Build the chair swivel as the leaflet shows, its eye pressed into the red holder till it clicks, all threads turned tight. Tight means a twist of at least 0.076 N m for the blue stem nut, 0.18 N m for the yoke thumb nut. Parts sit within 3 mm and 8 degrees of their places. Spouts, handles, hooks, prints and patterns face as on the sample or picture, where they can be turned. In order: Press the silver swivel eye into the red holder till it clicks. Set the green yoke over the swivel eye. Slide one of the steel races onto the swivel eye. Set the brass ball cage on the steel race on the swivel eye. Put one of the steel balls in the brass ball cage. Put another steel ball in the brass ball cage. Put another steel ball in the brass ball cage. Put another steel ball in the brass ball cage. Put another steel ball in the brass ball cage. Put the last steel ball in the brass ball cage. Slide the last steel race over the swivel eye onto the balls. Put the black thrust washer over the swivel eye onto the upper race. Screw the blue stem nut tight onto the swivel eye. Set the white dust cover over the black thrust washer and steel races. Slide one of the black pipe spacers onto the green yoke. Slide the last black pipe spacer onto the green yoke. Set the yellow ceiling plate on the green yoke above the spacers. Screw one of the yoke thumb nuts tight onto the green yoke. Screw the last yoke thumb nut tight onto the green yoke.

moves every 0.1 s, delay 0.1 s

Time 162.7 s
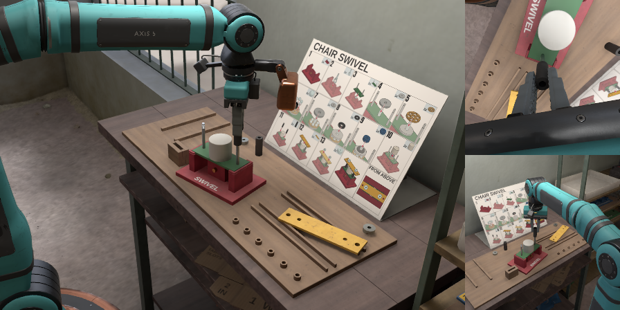C531 R506649520500600500519500598017

R499501499500515500500
hold
hold
R499498500
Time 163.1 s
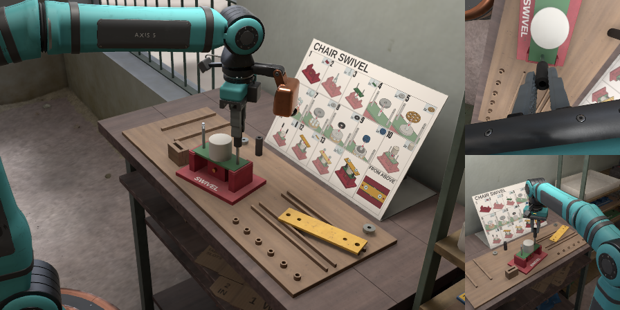C531 R506650520500600500532500595017

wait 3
R499509500
R499520500
R499527500
R498527499
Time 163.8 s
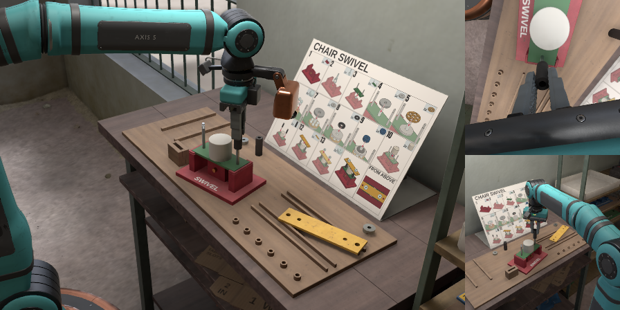C531 R506653520500600500532500595017

R498521499
R499515499
R499508500
hold
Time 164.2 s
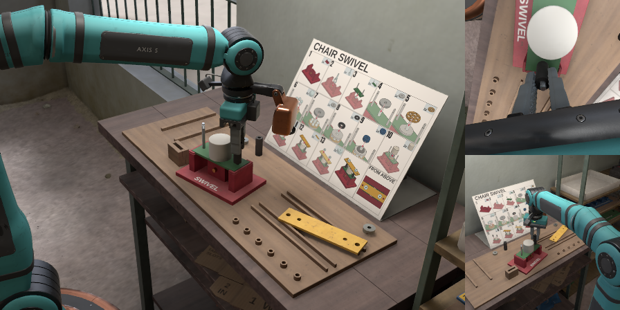C531 R506661520500600500532500595017

hold
R499499500500500500511
hold
hold
